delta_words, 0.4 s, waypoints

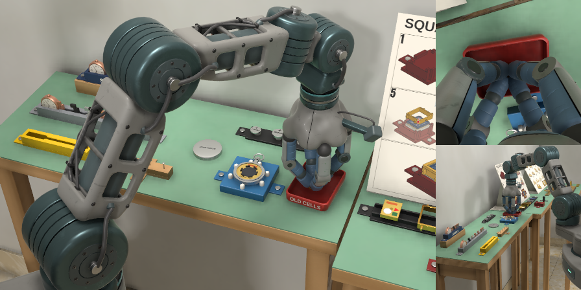R 126 820 919, 0 100 0, -99 0 -13, 4, tips 0 -11 159, 11 0 159, 0 11 159, -12 0 158. Camera 847, -3 63 78, 100 5 0

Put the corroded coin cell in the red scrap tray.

R down 3 tipaway 0 open 15t500491499i509500499m500509499r491500499
